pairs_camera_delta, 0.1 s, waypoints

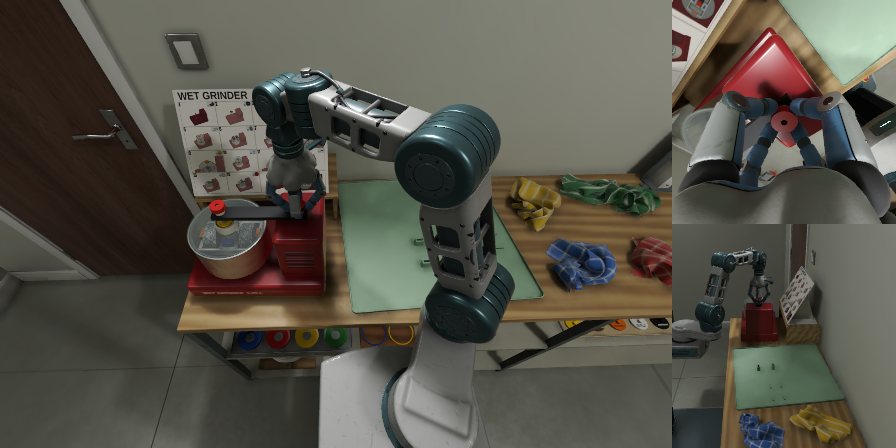R -91 -46 675, 0 62 79, 8 78 -62, 30, tips 0 -25 157, 25 0 157, 0 24 157, -24 0 157. Base. Camera 775, 0 -62 -79

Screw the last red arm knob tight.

position x=+0 y=+0 z=+0 rotation rx=+0.3 ry=+18.5 rz=+23.7 grip=-15 thumb thumb_x=+0 thumb_y=+8 thumb_z=-4 index index_x=-16 index_y=+0 index_z=-8 middle middle_x=+0 middle_y=-15 middle_z=-7 ring ring_x=+16 ring_y=+0 ring_z=-7 | base forward=+0 left=+0 turn_left=+0.0
